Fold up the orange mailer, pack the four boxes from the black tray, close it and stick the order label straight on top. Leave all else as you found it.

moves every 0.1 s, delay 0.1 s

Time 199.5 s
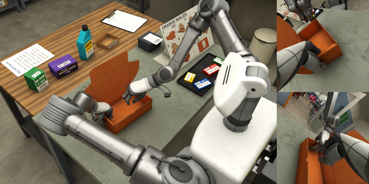C547 R489736457467593515408472473011t516537634i526566635m506564635r489544571e577638501 L456763447491599492427488432003t518456633i523437633m506436633r489436630e441653372

R480505476503506507500t501503500i500496500m500496500e473535500 Lt505462478
R480506476503506506500t501503500i500496500m500496500e471535497 Lt505462478
R480507478503505505500t501503500i500496500m500496500e468528492 Lt505462478
R479509479502503504500t501503500i500496500m500496500e467523488 Lt505462478
R478512481501502503500t500503500i500495500e469521487 Lt505462478
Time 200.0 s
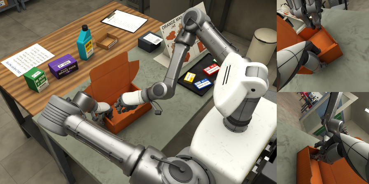C547 R478738445460588524409463482000t517542634i526559635m506557635r489544571e561653498 L456763447491599492427488432003t518456633i523437633m506436633r489436630e441653372

R480513483t500501500i500499500e473517487 Lt505462478
R488509490t501515494i498493497m500493496r500500498 Lt505462478
Rt504530485i496486493m499485491r500500497 Lt505462478
R500499500t505536480i495482491m498483489r500500497 Lt505462478
Rt503526487i496486494m499489494r500500497 Lt505462478
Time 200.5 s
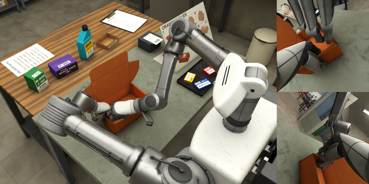C547 R470743438458587525409461483000t518548633i525556635m506551633r489544569e549659493 L456763447491599492427488432003t518456632i523437633m506436633r489436630e441653372

Rt503513493i497489495m500501501r500500497 Lt505462478
R502502502t501504497i498493497m501507505r500500497 Lt505462478
R504505503t499496501i500496499m501510506r500501497 Lt505462478
R503506502t499494501i499498500m501509505r500501497 Lt505462478
R501506501t499495501r500501498 Lt505462478
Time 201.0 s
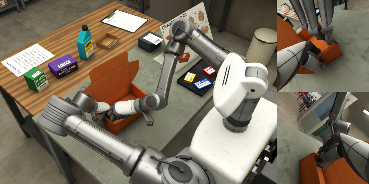C547 R470744438458587525409461483000t519551631i527558636m506545630r489544564e550661494 L456763447491599492427488432003t518456632i523437633m506436633r489436630e441653372

R500506501r500501500 Lt505462478
R501505501r500500501 Lt505462478
R501506501r500500502 Lt505462478
R501508502m500506504 Lt505462478
R500510502e498504500 Lt505462478
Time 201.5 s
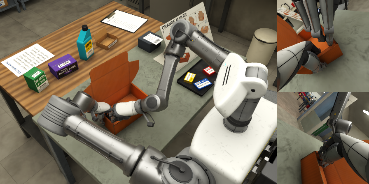C547 R471746438457587525410460483000t518549631i527558636m506547631r489545564e551663494 L456763447491599492427488432003t518456632i523437633m506436633r489436630e441653372

R500513502t499496501i499497499e497506499 Lt505462478r500504499
R500515503m500506503e497507499 Lt505462478
R501517504 Lt505462478
R500517504r500499501 Lt505463478
Lt505463478
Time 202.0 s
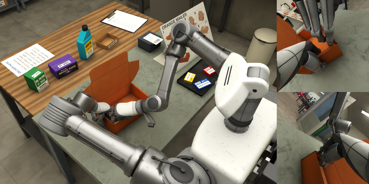C547 R471746438455586524411458483000t518548631i526559636m506549633r489545565e551664494 L456764447491599492427488432003t518456632i523437634m506436633r489436630e441654372

Ri499496499 Lt505463479
Lt505463479
Lt505463479
Ri500496498 Lt505463479
Rm499503501 Lt504469484i499516493m500506497r500504499
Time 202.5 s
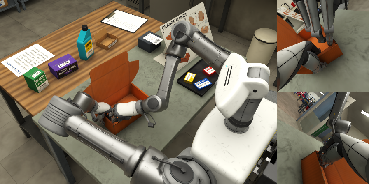C547 R471747438455586524411458483000t518547631i526559636m506551634r489544565e551664495 L456764447491599492427488432003t518456632i523437634m506436633r489436631e441654372

R499511503t498488502i501504500m500512503r500500501 L502507499t501488495i500506498m500502499r500501500
R499505502t495470503i503522502m500530504r500500504 L502505500t500501500i499500500m500499500r500499500
R499499501t493460501i500536501m501539502r500499505 L502503500i499499500
R501492500t494465499i500530500m501527499r500499504 L502500500r500499500
R515481507500500498500t496471497i498519497m501518497e514477507 L502496499500500500500t500500499i500499500m500499500r500499500
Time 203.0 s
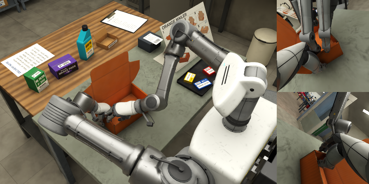C547 R470746439457587525410461483054t513517635i528587638m506588638r489543570e551663494 L456765447491599492427488432007t517459633i523435634m506434633r489435631e441654372

R530473519498501497500t497482497i499508498r500500501e534468515 L502494498t500501500i500498500m500497500r500497500
R538478530496501494500e549469518 L503494499t499508500i501492500m500492500r500493500
R539487537494502492500t500503501m500501500e558475518 L502496500t497517501i502486501m500489502r500490500
R538493540493502491500t501508502e560477514 L501499500500501500500t497517501i502486501m500487502r500489500
R538496540493502490500t501508502e559479509 L500498500t498512501i501490501m500490501r500491501
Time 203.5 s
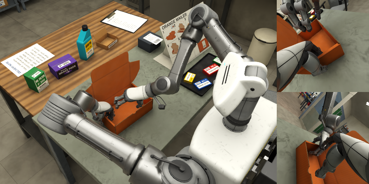C547 R487737454466592519406468488086t510497632i526599635m506599635r489543571e571649502 L457763447491599492427488433031t515471633i524423635m506424634r489425631e441652372

R538498540493503491500e558484505 L500481498503499497500i500496500m500495500
R538500540494505493500e560497504 L500462495506498493500i500499500m500499500r500498500
R537503541495506494500t500501500 L501454490508496491500t500501500i500502500m500502500
R536507541495507495500 L501455484509494491500
R534509541495508496500 L496469471508492492500
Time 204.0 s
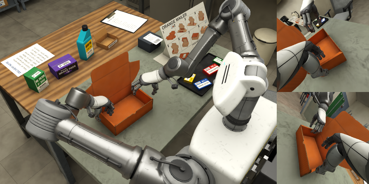C547 R508737476480597511402480498080t511503634i526599635m506599636r489543571e604644505 L457747445501600501430501429045t514479634i525418635m506418635r489419631e437646362

R533510542496508497500 L491484458507491493500
R533510541496508497500e533502493 L489493452506491494500
R534509541496509497500e529501492 L489497452505492495500
R535509541496509497500e527502492 L493499468503495497500
R534510539496508497500
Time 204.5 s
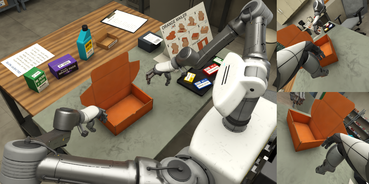C547 R527743499487599504402487515080t511503634i526599635m506599636r489543571e627645501 L453740424509599514443517420044t514479634i525419635m506419635r489419631e429647328

R522507527
R508503510499502499500
hold
hold
hold
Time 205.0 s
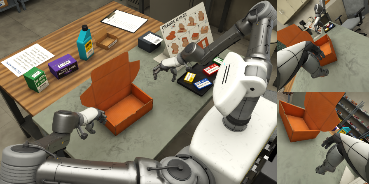C547 R534746509490599502403489522080t511503634i526599635m506599636r489543571e634646499 L453740423510599514443517420044t514479634i525419635m506419635r489419631e429647325

hold
L500499499
L500499498
R500499498
hold
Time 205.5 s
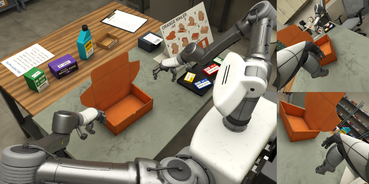C547 R534745508490599502403489522080t511503634i526599635m506599636r489543571e634646499 L453740423510599514443517420044t514479634i525419635m506419635r489419631e429647325

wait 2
R501498499 L500498499
R501493499e497495502 L500494499e500495502
R500487499e497488502 L501487498e499489503
R500481499e496482502 L501481498e499483503
R500476499e497477501 L501476499e500479502
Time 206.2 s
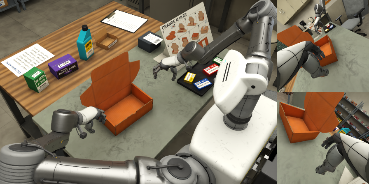C547 R534743508490599502403489522080t511503634i526599635m506599636r489543571e634643499 L453737423510599514443517420044t514479634i525419635m506419635r489419631e429644325

R500470499e498473499 L500472499e501475502
R501475498e498477500 L500476499e500478502
R500478498e497480501 L501478499e500481502
R500481499e497482502 L501481499e500483502
R500480499e497482501 L500481499e500482502
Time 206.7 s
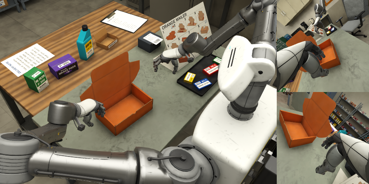C547 R534729508490599502403489522080t511503634i526599635m506599636r489543571e634630499 L453724423510599514443517420044t514479634i525419635m506419635r489419631e429632325

R501481499e497482501 L500482498e500483502
R501482499e497484502 L501482498e499484502
R500479499e497481502 L501479499e499482502
R500477499e497479502 L500478499e500480503
R500478499e497479501 L500478499e500480503
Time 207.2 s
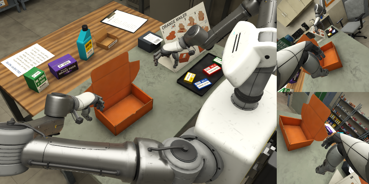C547 R534719508490599502403489522080t511503634i526599635m506599636r489543571e634619499 L453713423510599514443517420044t514479634i525419635m506419635r489419631e429621325

R501480498e497481501 L500480499e500482502
R501484498e497485502 L501484498e499486502
R500490499e497491503 L501491498e499491503
Le499498503
hold
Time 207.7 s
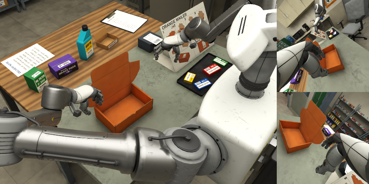C547 R534710508490599502403489522080t511503634i526599635m506599636r489543571e634610499 L453704423510599514443517420044t514479634i525419635m506419635r489419631e429612325

hold
L500498499
hold
R509501503500502500500t500498500i500502500m500502500
R527508513500507499500
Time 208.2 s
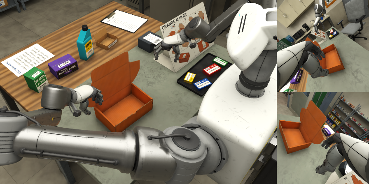C547 R534710508490599502403489522080t511503634i526599635m506599636r489543571e634610499 L453705423510599514443517420044t514479634i525419635m506419635r489419631e429612325

R540514520499510499500
R545515522499512499500
R545515523499512498500
R544515522499512498500
R543516522500512498500
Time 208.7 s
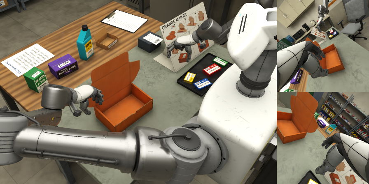C547 R554717519492600502408492539083t511501634i526601635m506601636r489543571e647614494 L453704423510599514443517420044t514479634i525419635m506419635r489419631e429612325

R544516522500512498500
R542515521499512499500
R540514520499511499500
R538514518500510498500
R537513518500509498500
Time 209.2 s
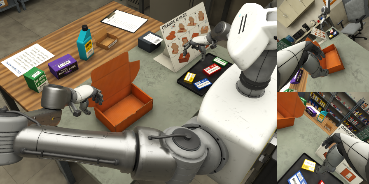C547 R576726532495600502419495559083t511501634i526601635m506601636r489543571e657618488 L453704423510599514443517420044t514479634i525419635m506419635r489419631e429612325

R537512518499509499500
R540514519499511499500
R543515521500512499500
R545514522500512498500
R546515521500512498500
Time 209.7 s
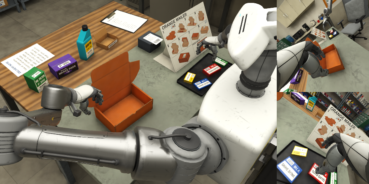C547 R597734543498600500432498573083t511501634i526601635m506601636r489543571e665626484 L453704423510599514443517420044t514479634i525419635m506419635r489419631e429612325

R534511516500509499500
R517505506
R504500500501501499500
hold
hold
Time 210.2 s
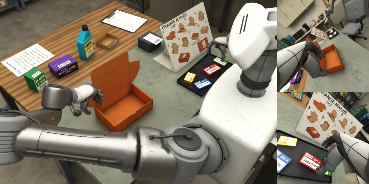C547 R612739551500600500442500582083t511501634i526601635m506601636r489543571e668631481 L453704423510599514443517420044t514479634i525419635m506419635r489419631e429612325

R501498498
R501510497t500501500i500498500
R500530495t500506501i499495501m500497500r500500499
R498544496t500501500i500498500m500499500r500501500
R498549497500501500500t500503500i500498500m500499500r500501500
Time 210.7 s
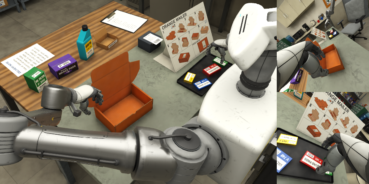C547 R611746550500600500442500582080t511503634i526599635m506600636r489543571e668636482 L453704423510599514443517420044t514479634i525419635m506419635r489419631e429612325

R499540497t500509500i500496500m500496500r500500498
R500524497t500499500i500501500m500499500r500499500
R501512497
R501509498
R500507498
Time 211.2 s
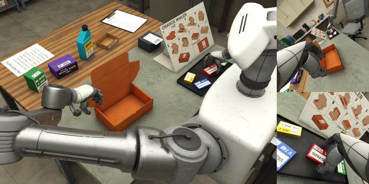C547 R611764549500600500443501582076t511505634i526597635m506598636r489543571e666654481 L453704423510599514443517420044t514479634i525419635m506419635r489419631e429612325

R500503499
hold
hold
hold
Rt500502500i500496500m500497500
Rt501503500i500495500m500495500
